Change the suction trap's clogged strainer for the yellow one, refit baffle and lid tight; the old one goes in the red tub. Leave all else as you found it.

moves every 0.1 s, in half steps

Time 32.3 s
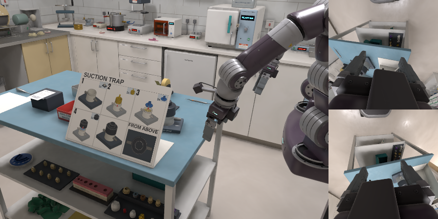C526 R609615530468593482476474407094e668518504 L546611439495593537439526426094e606519421

hold
R500496500 L502496501
R502488501e500488500 L502486501e500488500
R502474501e500474500 L500474500e500474500
R502462501e499462502 L501464498e498462499
R501454498e501458498 L501454498e502458501
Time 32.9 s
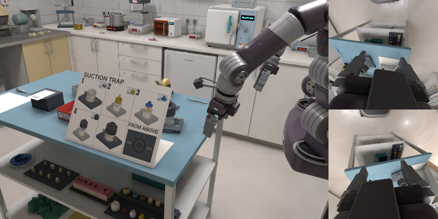C526 R609610530468593483476474407094e668514504 L546607439495593537439526426094e606514421

R500444500e506458494 L502444501e506456501
R500448500e505458496 L502448501e504456500
R502456501e500458500 L502454501e500456500
R502458501e499456502 L500458500e498456499
R500456500e500456500 L500456500e500456500
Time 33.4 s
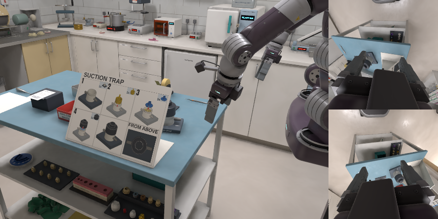C526 R609597530468593483476474407094e669502503 L546594439495593537439526425094e607503422

R501456498e500456500 L500456500e500456500
R502456501e500456500 L502454501e500456500
R502454501e500456500 L502454501e500456500
R500454500e500456500 L502456501e500456500
R500458500e499456502 L500456500e500456500
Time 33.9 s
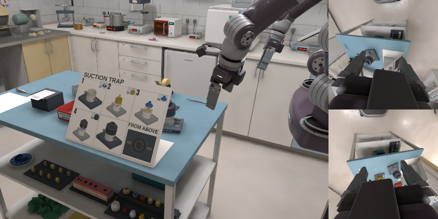C526 R609586530468593483476474407094e669491503 L546582439495593537439526425094e607491422

R502456501e500456500 L500456500e500456500
R502456501e500456500 L500456500e500456500
R503456499e500456500 L503456499e500456500
R500456500e499456502 L503456499e500456500
R500458500e496456503 L502458501e498456499
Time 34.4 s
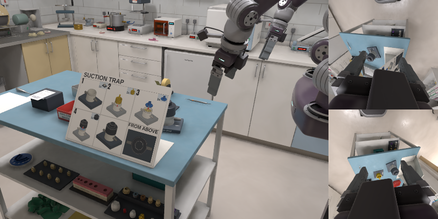C526 R609574530468593483476474407094e669479503 L546571439495593537439526426094e607480422

R500468500e492456507 L500466500e494458499
R502480501e494468506 L500478500e494470499
Re497486501
hold
hold
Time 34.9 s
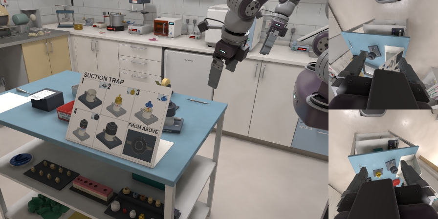C526 R609570530468593483476474407094e668473504 L546567439495593537439526426094e606474421

R501496498
hold
B501500501
B510498507
B525496518
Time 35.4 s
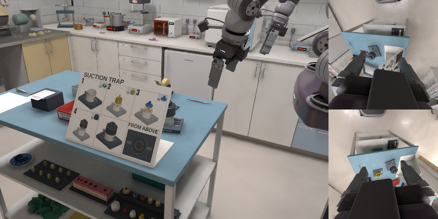C526 R609570530468593483476474406094e667473505 L546566439495593537439526425094e605474422

B540493529
R485504510 B550492537
B554491540
B552492539
B544493533
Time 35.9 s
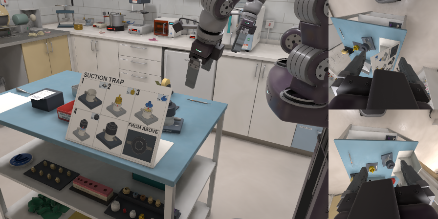C526 R577570538471593478488474404094e640473519 L526567439491593535449526418094e589474429

B531495523
B515497511
hold
hold
hold
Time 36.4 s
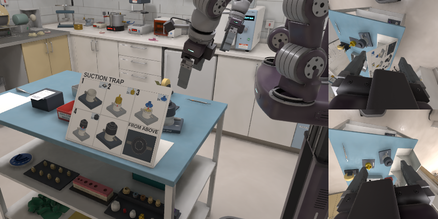C526 R568570538472593477492474404094e631473522 L522566437489593535453526416094e585474431

hold
hold
hold
hold
hold
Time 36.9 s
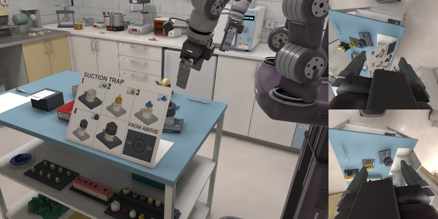C526 R568570538472593477492474404094e631473523 L521567438489593535453526416094e584474431

R484512491501492494500
R458530484504482488500
R435544481511474488500
R423550479516474491500
R417554478522476498500
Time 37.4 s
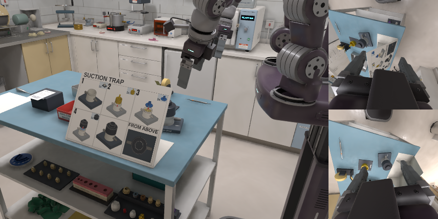C526 R556578534484597481505481402094e613474530 L522566438489593535453526416094e584474431

R416554475523478503500
R416552475524482511500
R413550476522486514500
R413550476516490516500
R412552473509492516500
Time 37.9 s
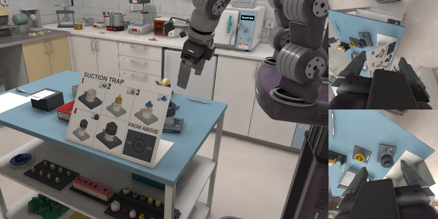C526 R534592528480598497521502402094e589482528 L522566438489593535453526416094e584474431

R412552473506494515500
R414550474504494509500
R419550472502496492500
R428550473500498475500
R445540479500498466500
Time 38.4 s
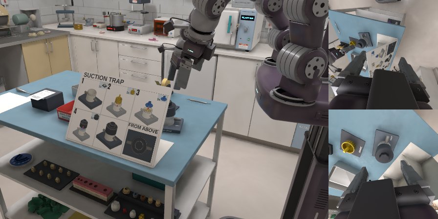C526 R512606521484599500525504403094e568497524 L522567438489593535453526416094e584474431

R465528488500498466500
R485514494500498479500
hold
R503498499
hold
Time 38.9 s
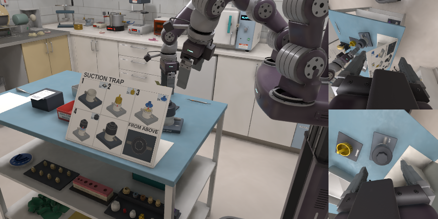C526 R507610519500600500526500404094e560507523 L522566437489593535453526416094e584474431

R502502501
R503522504
R504546505500502500500
R506560506
R506564506
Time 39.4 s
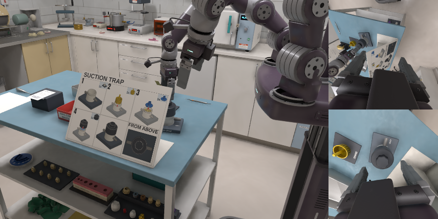C526 R508618520500600500526500403094e557511523 L521567437489593535453526416094e584474431

R504566505
R504566502
R502560501
R502548501
R502532501
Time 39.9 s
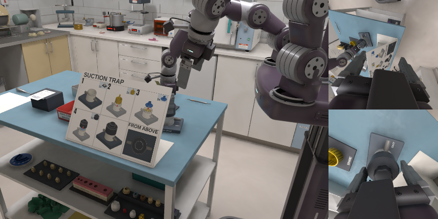C526 R508635520500600500526500403094e552523523 L521567437489593535453526416094e584474431

R502518501
R502506501
hold
hold
R502498501502500501460
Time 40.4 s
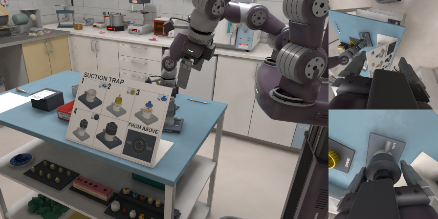C526 R508637520500600500526500403094e551525523 L522567437489593535453526416094e584474431

R502498501500500500460
R503498499500500500460
R503498499500500500490
R503498499500500500490
R503498499500500500490
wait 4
R503498499500470500500
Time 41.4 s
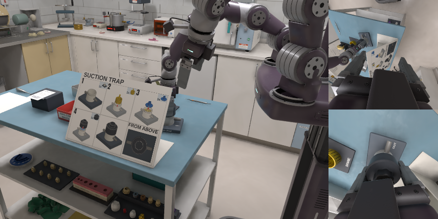C526 R508637521500600500526500403082e551525523 L522567438489593535453526416094e584474431

R503498499500438500500
R503498499500408500500
R503498499500392500500
R503498499500386500500
R504498497502384501500
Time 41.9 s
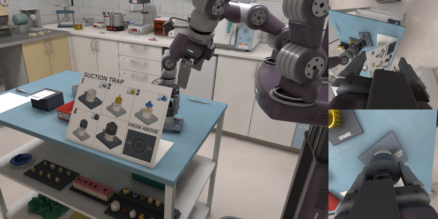C526 R508637521500600499587500450082e551525523 L522567438489593535453526416094e584474431

R504498497502384501500
R504498497502386501500
R504498497502386501500
R504498497502384501500
R505498498502386501500
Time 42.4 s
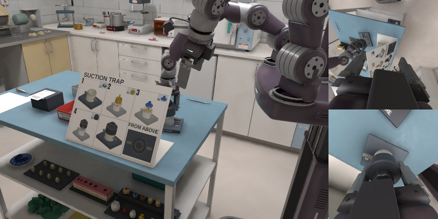C526 R508637521500600499587500550082e551525523 L522566438489593535453526416094e584474431

R505498498502386501500
R505498498502386501500
R505498498502384501500
R505498498502384501500
R504498500502384501500
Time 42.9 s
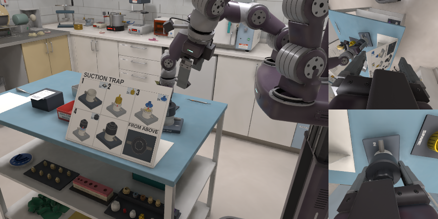C526 R508637521501600500501500600082e551525523 L521567438489593535453526416094e584474431

R504498500502386501500
R504498500502386501500
R504498500502384501500
R504498500502384501500
R504500500501386503500
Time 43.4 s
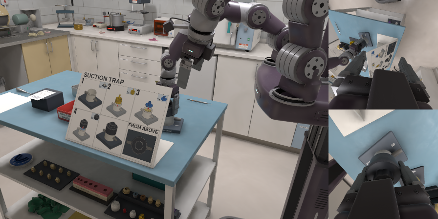C526 R508637520501600500420501560082e551525523 L521567438489593535453526416094e584474431

R504500500501386503500
R504500500501386503500
R504500500501384503500
R503500499501386503500
R503500499501386503500
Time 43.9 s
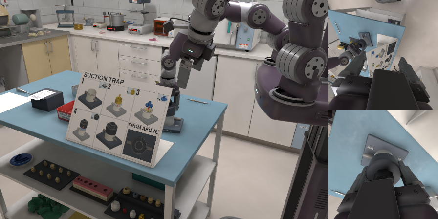C526 R508637521501600500412501452082e551525523 L522567438489593535453526416094e584474431

R503500499501384503500
R503500499499388502500
R503500499499410502500
R503500499499438502512
R503500499500466500500
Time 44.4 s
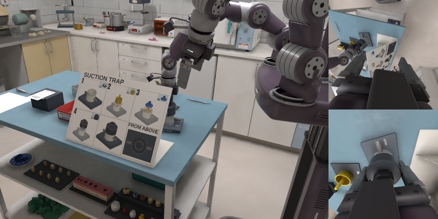C526 R508636521500600500475500403084e552525523 L522567438489593535453526416094e584474431

hold
hold
R502498501499506502500
R504498502499530502500
R504498502499556502500
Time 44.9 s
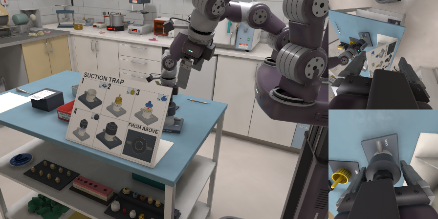C526 R508637520500600500481500402094e552525523 L522567437489593535453526416094e584474431

R502498501500582500500
R502498501500600500500
R502498501500606500500e494496499 Le500500500
R502498501500606500500
R504498500498606499500
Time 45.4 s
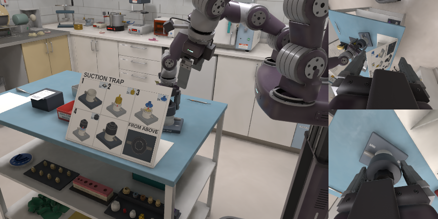C526 R508637520500600501411500455094e551524523 L522567437489593535453526416094e584474431

R502498501499608502500
R502498501500608500500
R502498501500608500500
R502498501500608500500
R502498501499608502500
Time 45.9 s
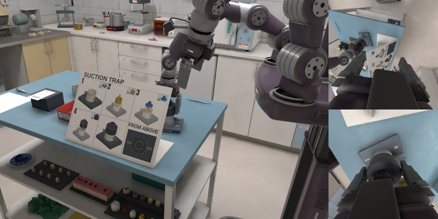C526 R508636520500600501413500549094e551524523 L522567437489593535453526416094e584474431

R504498500497606501500
R504498500498608499500
R502498501498608499500
R502498501500608500500
R502498501500606500500
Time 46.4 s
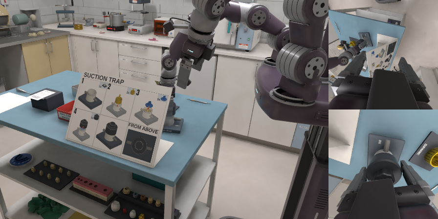C526 R508636520500600500492500600094e551524523 L522567438489593535453526416094e584474431

R502498501500606500500
R502498501499608502500
R502498501499604502500
R504498500497584501500
R504498500498560499500
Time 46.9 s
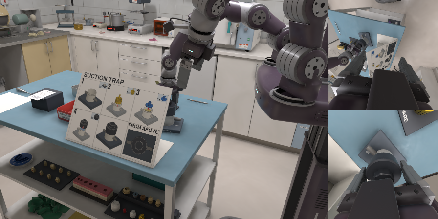C526 R508636520500600500569500572094e551524523 L522567437489593535453526416094e584474431

R502498501500530500500
R502498501500510500500
hold
hold
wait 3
R504498502
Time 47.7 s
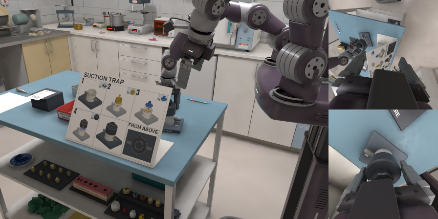C526 R508636520500600499582500557094e551524523 L522567437489593535453526416094e584474431

hold
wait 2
R504498502500500500460
R502498501500500500460
R502498501500500500460
R504498502500500500490
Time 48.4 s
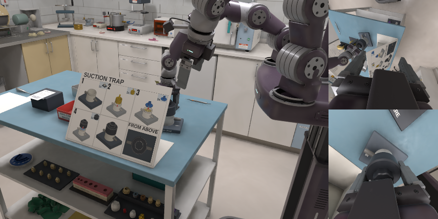C526 R508636520500600500582500557083e551524523 L521567437489593535453526416094e584474431

R504498502500484500490
R504498502500458500490
R504498502500430500500
R504498502502408501500
R504498502502396501500
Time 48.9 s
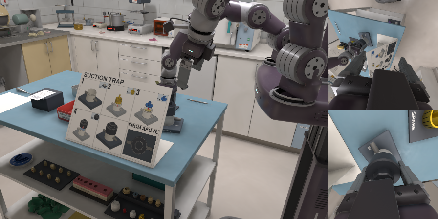C526 R508636520500600500540500592083e551524523 L521567438489593535453526416094e584474431

R504498502502394501500
R504498500500392500500
R504498500502392501500
R504498500502392501500
R504498500502394501500
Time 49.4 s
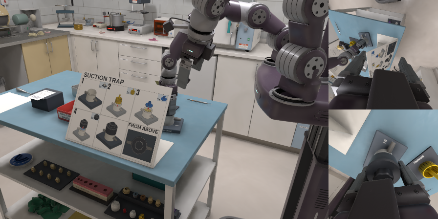C526 R508636521500600499447501585083e552524523 L521567438489593535453526416094e584474431

R504498500502392501500
R505498498502392501500
R505498498502392501500
R505498498502392501500
R505498498502392501500
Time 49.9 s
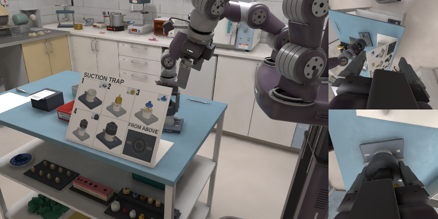C526 R508636521501600500400501503083e552524523 L521567438489593535453526416094e584474431

R505498498502392501500
R505498498501392503500
R506498497501392503500
R508498498501392503500
R508498498501394503500
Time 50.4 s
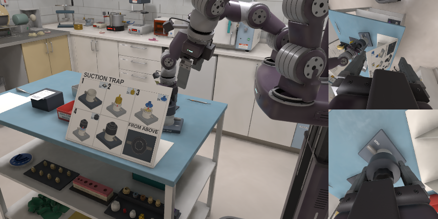C526 R508636521500600501441501419083e552524523 L521567438489593535453526416094e584474431

R508498498499406502500
R508498498500428500500
R510498499500454500511
R509498500500480500500
hold
